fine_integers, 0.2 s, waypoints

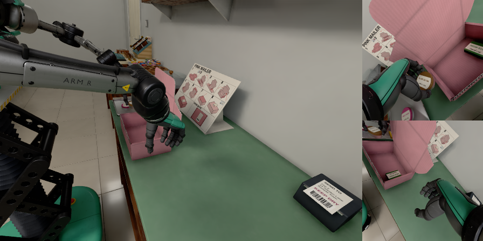R 445 -334 166, -12 8 -99, 87 49 -7, 43, tips 15 18 125, 21 76 125, 4 76 125, -12 77 122, -27 78 109. L 469 69 120, 0 -1 -100, -98 21 0, 51, tips 16 -13 124, 21 -80 125, 4 -79 126, -12 -73 121, -27 -75 109. Base. Camera 312 -688 457, 43 76 -49, 89 -44 9
44513,-33435,16645,-15152,-25899,-89,4347,1509,1754,12460,2142,7575,12545,364,7626,12539,-1241,7652,12152,-2718,7849,10910,46897,6881,11996,19651,-24441,85,5149,1553,-1331,12436,2097,-8033,12537,402,-7927,12572,-1237,-7260,12139,-2742,-7470,10925,0,0,0

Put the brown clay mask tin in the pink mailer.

44548,-33401,16680,-15161,-25881,-47,4384,1530,1795,12478,2095,7653,12539,367,7630,12535,-1238,7567,12149,-2721,7794,10949,46602,-2350,12386,20800,-23368,17,3667,1642,-3023,12231,2034,-7022,12423,464,-7097,12415,-1239,-7302,12141,-2745,-7499,10926,15,7,0
